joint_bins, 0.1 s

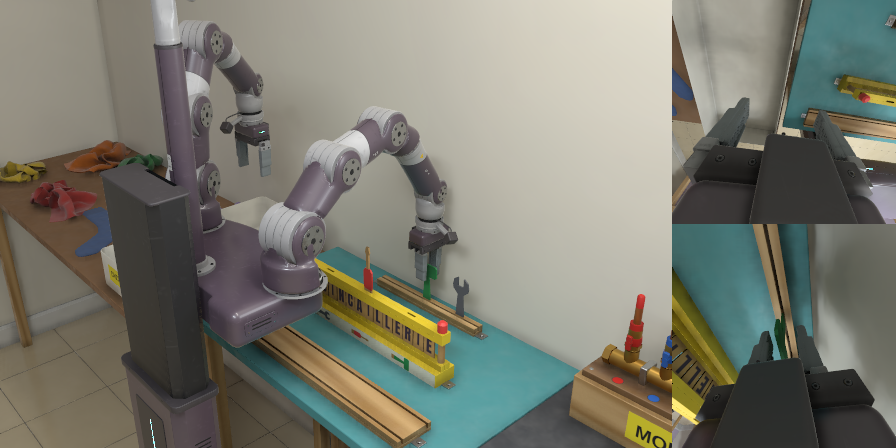R joints -9 50 16 78 1 36 -82, 524 -117 944, 0 0 -100, 100 0 0, 36. L joints 30 3 16 113 0 48 -30, 334 348 1150, 0 0 -100, 0 -100 0, 94. Torso joints 806. Base. Camera -705 -1256 1860, 58 70 -42, 76 -64 -2

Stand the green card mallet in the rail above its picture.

128 129 129 128 128 127 128 99 128 128 128 128 128 128 128 255 128 128 128 128
